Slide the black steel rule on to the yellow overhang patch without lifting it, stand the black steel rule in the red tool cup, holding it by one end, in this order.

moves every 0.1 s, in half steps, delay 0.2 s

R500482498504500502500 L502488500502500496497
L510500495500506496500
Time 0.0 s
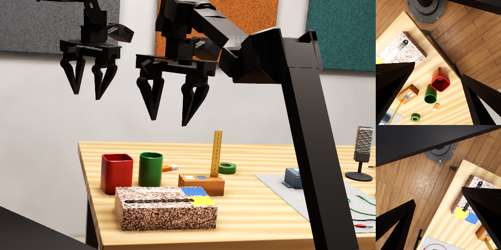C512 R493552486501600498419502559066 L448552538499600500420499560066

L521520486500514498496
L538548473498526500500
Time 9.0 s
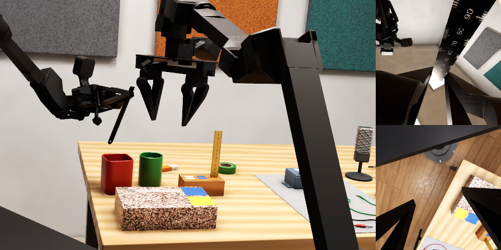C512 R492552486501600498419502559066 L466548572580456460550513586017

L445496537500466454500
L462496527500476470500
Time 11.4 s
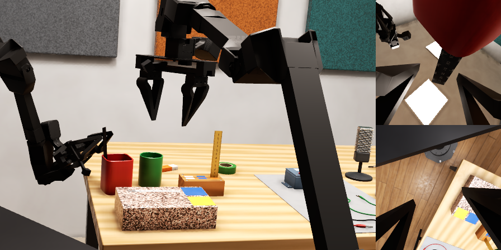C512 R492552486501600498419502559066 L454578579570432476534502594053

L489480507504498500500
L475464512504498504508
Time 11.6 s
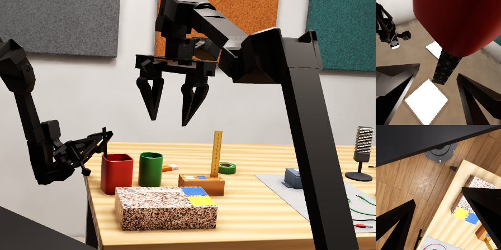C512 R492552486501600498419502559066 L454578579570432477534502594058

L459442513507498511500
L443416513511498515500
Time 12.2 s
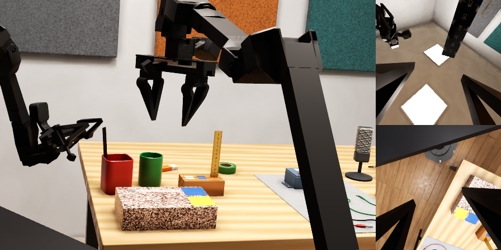C512 R492552486501600498419502559066 L443567581578443474533503594066

L462444475511500517500
hold
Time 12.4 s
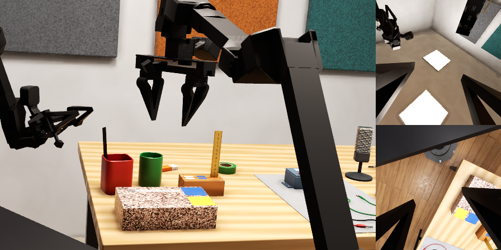C512 R493552486501600498419502559066 L439561579583451473533502595066

hold
hold
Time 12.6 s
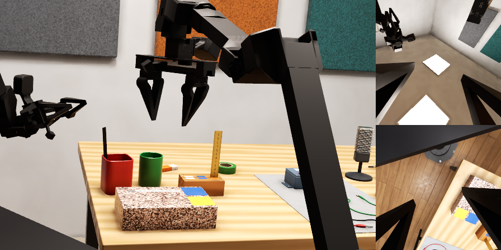C512 R492552486501600498419502559066 L436559578584454472533502595066

hold
L498482498
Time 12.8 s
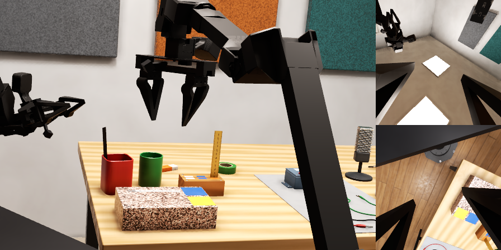C512 R492552486501600498419502559066 L436559577585455472533502594066

hold
hold
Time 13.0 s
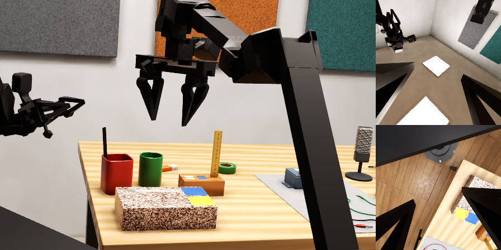C512 R492552486501600498419502559066 L436559577585455472533502594066

hold
hold
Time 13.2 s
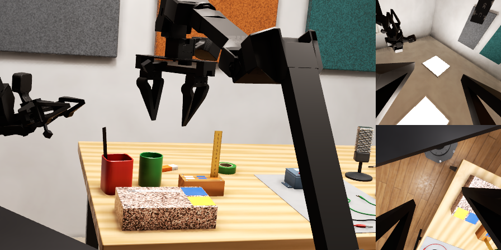C512 R492552486501600498419502559066 L436559577585455472533503594066

hold
hold
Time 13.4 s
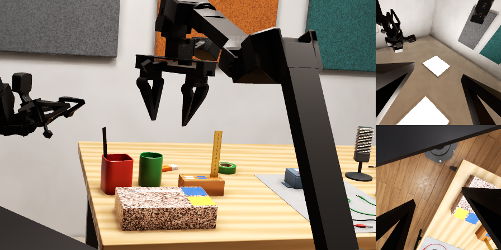C512 R492552486501600498419502559066 L436559577585455472533503594066

hold
hold
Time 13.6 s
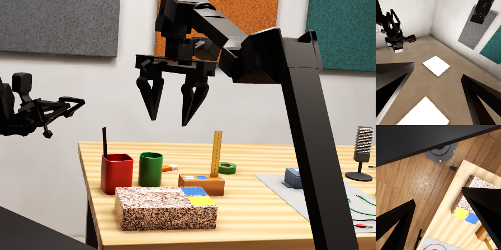C512 R492552486501600498419502559066 L436559577585455472533503594066

done
